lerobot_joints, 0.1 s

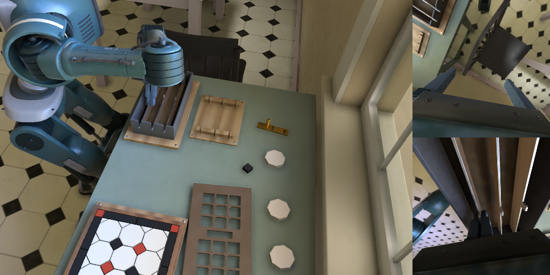R joints 102 26 -115 126 -83 86 25, 290 -136 848, -11 -32 -94, 95 -32 0, 3. L joints 117 34 -102 79 -69 98 -136, 515 195 1063, 0 0 -100, 0 100 0, 110. Torso joints 328. Base. Camera 318 -991 1658, 12 64 -76, 99 -13 4
{"right_j1.pos": 102.3, "right_j2.pos": 25.9, "right_j3.pos": -114.5, "right_j4.pos": 126.1, "right_j5.pos": -83.5, "right_j6.pos": 85.9, "right_j7.pos": 25.2, "right_grip.pos": 3, "left_j1.pos": 117.2, "left_j2.pos": 34.4, "left_j3.pos": -101.7, "left_j4.pos": 79.3, "left_j5.pos": -68.8, "left_j6.pos": 98.1, "left_j7.pos": -135.7, "left_grip.pos": 100, "t1.pos": 328.3, "forward.pos": 0.0, "left.pos": 0.0, "turn_left.pos": 0.0}

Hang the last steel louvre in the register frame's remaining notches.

{"right_j1.pos": 102.3, "right_j2.pos": 25.9, "right_j3.pos": -114.5, "right_j4.pos": 126.3, "right_j5.pos": -83.9, "right_j6.pos": 85.7, "right_j7.pos": 25.4, "right_grip.pos": 13, "left_j1.pos": 117.2, "left_j2.pos": 34.4, "left_j3.pos": -101.7, "left_j4.pos": 79.3, "left_j5.pos": -68.8, "left_j6.pos": 98.1, "left_j7.pos": -135.7, "left_grip.pos": 100, "t1.pos": 328.4, "forward.pos": -0.1, "left.pos": 0.0, "turn_left.pos": 0.0}
